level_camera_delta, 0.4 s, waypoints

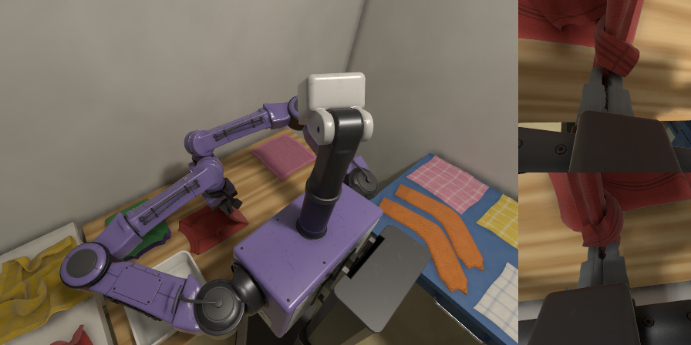R -181 708 600, -2 100 7, -80 2 -60, 5. L -101 709 489, 15 98 11, 79 -19 59, 7. Base. Camera 865, 1 73 68, 100 -1 0

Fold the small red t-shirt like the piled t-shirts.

R454546465506500497495 L454546465504500495499 B500500500
